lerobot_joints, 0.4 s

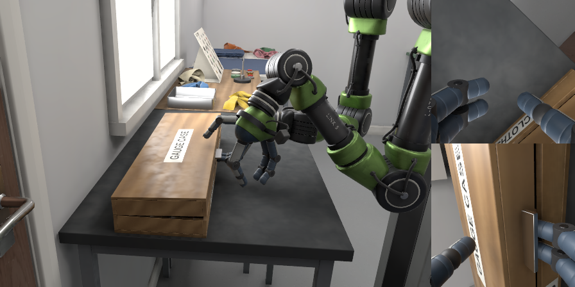R joints -52 -8 114 -88 -52 -104, 506 34 90, 84 -1 -54, -54 1 -84, 53, tips 0 -35 145, 12 35 146, -12 35 147. L joints -2 -2 141 -24 -104 -157, 419 251 107, 0 1 -100, 83 56 0, 27, tips 0 22 145, 12 -21 146, -12 -21 147. Torso joints 588. Base. Camera 471 975 464, 3 -93 -36, -100 -5 3
{"right_j1.pos": -52.3, "right_j2.pos": -8.1, "right_j3.pos": 113.8, "right_j4.pos": -87.6, "right_j5.pos": -52.2, "right_j6.pos": -103.7, "right_grip.pos": 42, "right_thumb_x.pos": 0.0, "right_thumb_y.pos": -35.4, "right_thumb_z.pos": 145.2, "right_index_x.pos": 11.5, "right_index_y.pos": 35.0, "right_index_z.pos": 146.3, "right_middle_x.pos": -11.5, "right_middle_y.pos": 34.7, "right_middle_z.pos": 146.7, "left_j1.pos": -2.4, "left_j2.pos": -1.5, "left_j3.pos": 141.1, "left_j4.pos": -23.6, "left_j5.pos": -104.1, "left_j6.pos": -156.7, "left_grip.pos": 21, "left_thumb_x.pos": 0.0, "left_thumb_y.pos": 22.5, "left_thumb_z.pos": 145.0, "left_index_x.pos": 11.5, "left_index_y.pos": -21.4, "left_index_z.pos": 146.3, "left_middle_x.pos": -11.5, "left_middle_y.pos": -21.2, "left_middle_z.pos": 146.5, "t1.pos": 588.4, "forward.pos": 0.0, "left.pos": 0.0, "turn_left.pos": 0.0}

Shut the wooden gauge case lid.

{"right_j1.pos": -52.4, "right_j2.pos": -8.3, "right_j3.pos": 112.5, "right_j4.pos": -89.3, "right_j5.pos": -52.2, "right_j6.pos": -101.5, "right_grip.pos": 40, "right_thumb_x.pos": 0.0, "right_thumb_y.pos": -35.3, "right_thumb_z.pos": 145.1, "right_index_x.pos": 11.5, "right_index_y.pos": 32.6, "right_index_z.pos": 146.2, "right_middle_x.pos": -11.5, "right_middle_y.pos": 32.2, "right_middle_z.pos": 146.5, "left_j1.pos": -2.4, "left_j2.pos": -1.5, "left_j3.pos": 141.1, "left_j4.pos": -23.6, "left_j5.pos": -104.1, "left_j6.pos": -156.6, "left_grip.pos": 21, "left_thumb_x.pos": 0.0, "left_thumb_y.pos": 21.7, "left_thumb_z.pos": 144.9, "left_index_x.pos": 11.5, "left_index_y.pos": -21.5, "left_index_z.pos": 146.2, "left_middle_x.pos": -11.5, "left_middle_y.pos": -21.4, "left_middle_z.pos": 146.5, "t1.pos": 588.4, "forward.pos": 0.0, "left.pos": 0.0, "turn_left.pos": 0.0}
